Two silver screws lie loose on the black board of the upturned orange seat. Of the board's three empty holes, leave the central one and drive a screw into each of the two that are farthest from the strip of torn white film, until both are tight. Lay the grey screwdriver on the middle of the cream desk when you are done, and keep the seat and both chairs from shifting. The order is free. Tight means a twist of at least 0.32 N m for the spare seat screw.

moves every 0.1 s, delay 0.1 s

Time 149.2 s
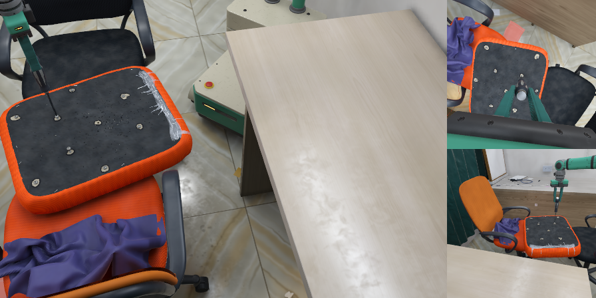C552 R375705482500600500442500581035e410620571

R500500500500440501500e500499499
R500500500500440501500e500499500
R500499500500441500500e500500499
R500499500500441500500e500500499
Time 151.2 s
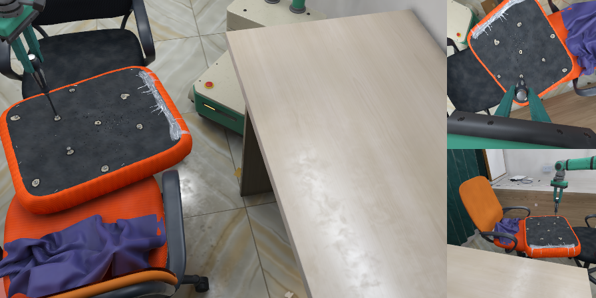C552 R375706482500600500450500414035e411621571

R500502500500560500500e500501500
R501502500500561500500
R501502500500561500500e500500501
R500502500500560500500e500499500
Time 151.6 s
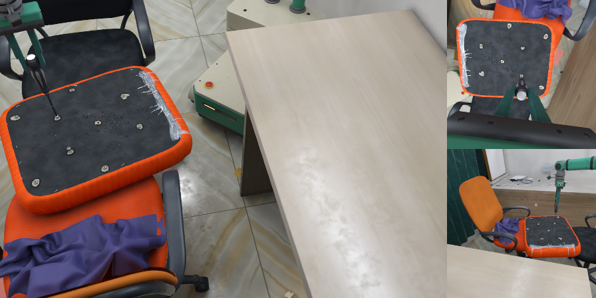C552 R375706482500600500403500474035e411621571

R500502500500560500500e500501500
R501502500500560500500e500502500
R501502501500560500500e500501501
R500502501500560500500e500501501
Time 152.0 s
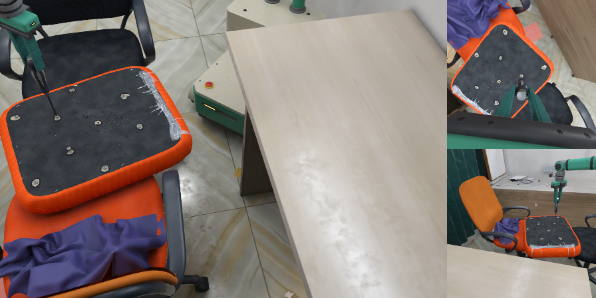C552 R375706482500600500419499559035e411621571

R500502500500561499500e500501500
R500502500500560499500e500501499
R501502500500558500500e500501500
R501502500500558500500e500502501
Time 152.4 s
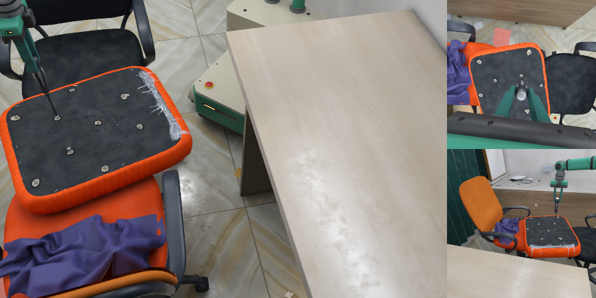C552 R375706482500600500495500600035e411621570

R501502500500559500500e500502501
R501502500500560500500e500502501
R501502500500560500500e500501501
R500502500499545500500e500501501
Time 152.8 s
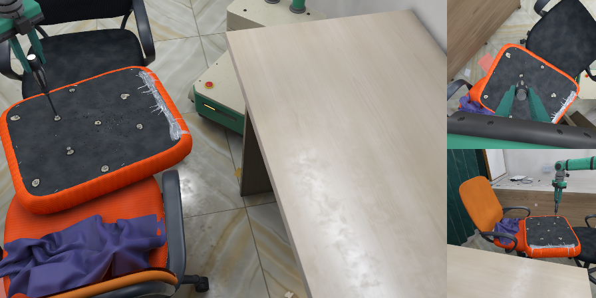C552 R375706482500600500573500568035e411621571

R500502500499521500500
R500502500500506500500
hold
hold
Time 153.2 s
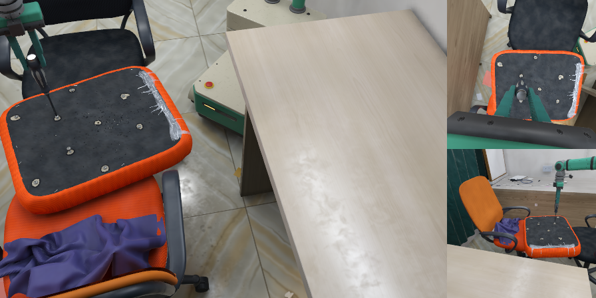C552 R375706482500600500594500534035e411621571

R500500500500485500500
R500496500500461500500
R500495500500446500500e499496501
R500497501500442500500e499496500
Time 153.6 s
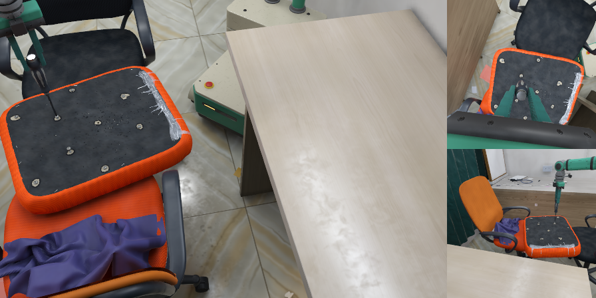C552 R375705482500600500575500567035e410621571

R500499500500442500500e500498500
R500499500500442500500e500499499
R500499500500442500500e500499499
R500499500500442500500e500500499
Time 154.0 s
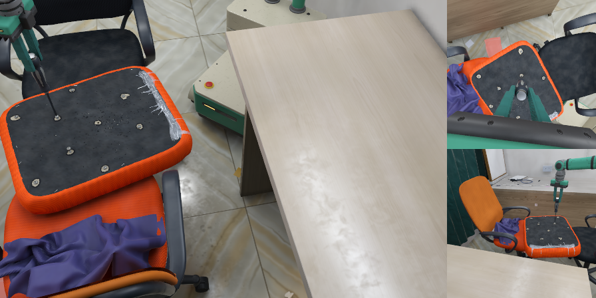C552 R375705482500600500508500600035e410620571

R500499500500442500500e500500499
R500499500500441500500e500500499
R500499500500440500500e500499499
R500499500500441501500e500499499
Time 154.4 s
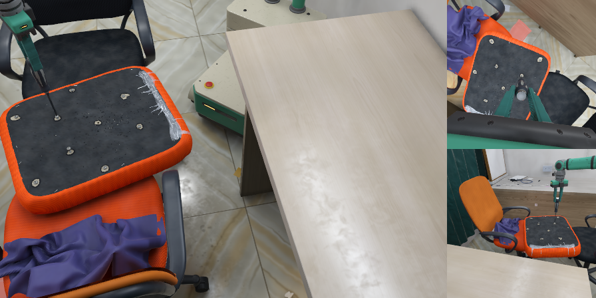C552 R375705482500600500428500569035e410620571

R500499499500441501500e500500499
R500499499500441500500e500500499
R500500500500441500500e500500499
R499500500500441500500e500499500
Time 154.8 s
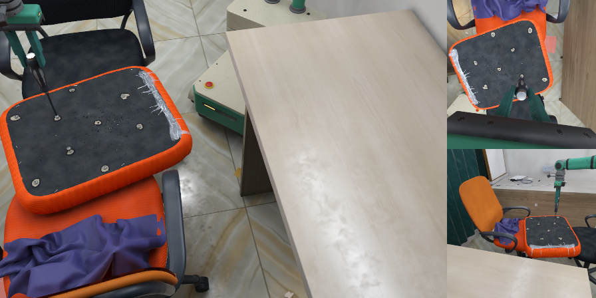C552 R375705482500600500403500477035e410620571

R500499500500440500500
R500499500500440500500
R500500500500441501500e500499501
R500500500500441501500e499497501
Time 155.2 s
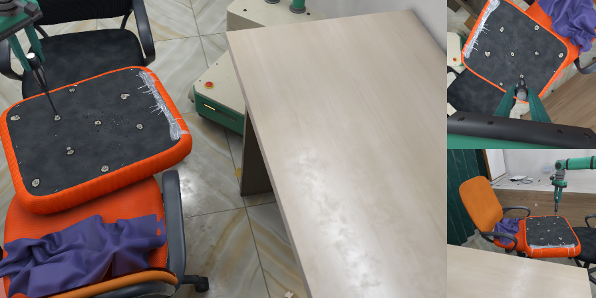C552 R375705482500600500457500410035e411621571

R500499500500441500500e500498500
R500499500500441499500
R500501500500454500500
R500505500500478500500
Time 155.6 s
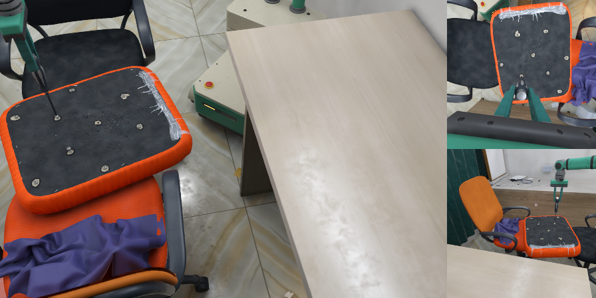C552 R375705482500600500541500409035e411621571

R500506500500507500500e500501500
R501503500500536500500e500499500
R500502500500554500500
R500502500500559500500e500501500
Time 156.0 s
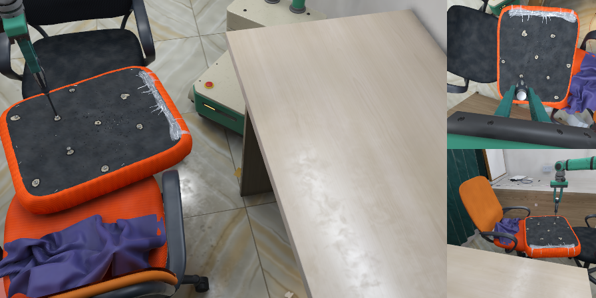C552 R375706482500600500518500402035e411621571

R500502500500560500500e500499500
R500502500500560500500e500500501
R500502500500560500500e500502500
R500502500500560500500e500502500
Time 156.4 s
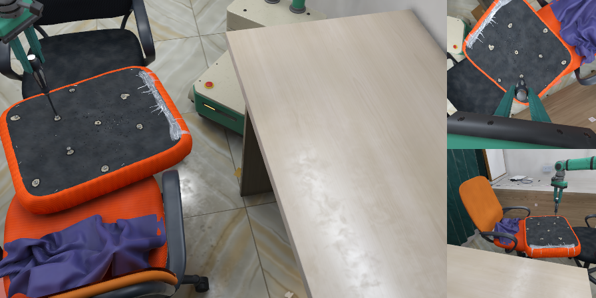C552 R375706482500600500435500424035e411621571

R501502500500560500500e500501500
R500502500500561500500e500501501
R500502500500561500500e500501500
R500502500500560500500e500501500
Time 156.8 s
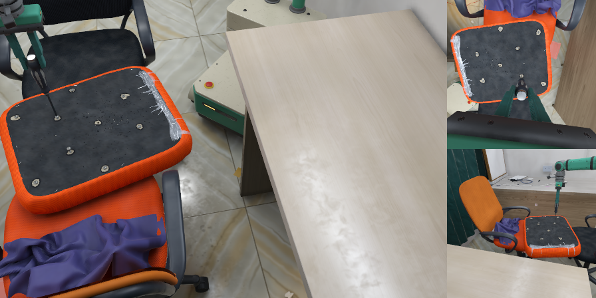C552 R375706482500600500400500503035e411621570

R501502500500560500500e500501501
R501502500500560500500e500502501
R500502500500560500500e500502501
R500502500500560500500e500502500
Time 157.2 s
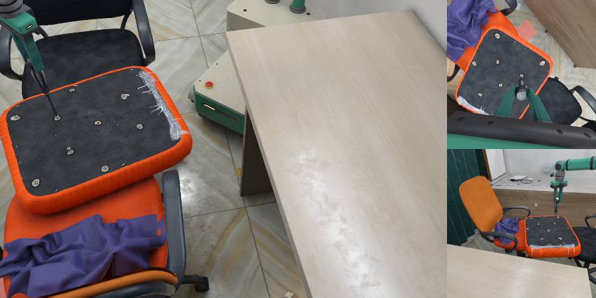C552 R375706482500600500439500580035e411621570

R500502500500560500500e500501501
R501502500500558500500e500501501
R501502500500558500500e500502501
R501502500500559500500e500502501
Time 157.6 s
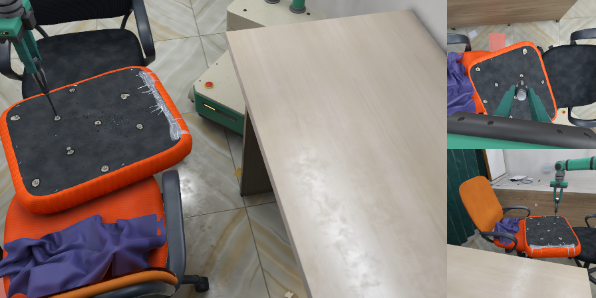C552 R375706482500600500512500599035e411621570

R500502501499560500500e500501501
R500502500499560500500e500501501
R500502500500549500500e500502501
R501502500500526500500e500502500
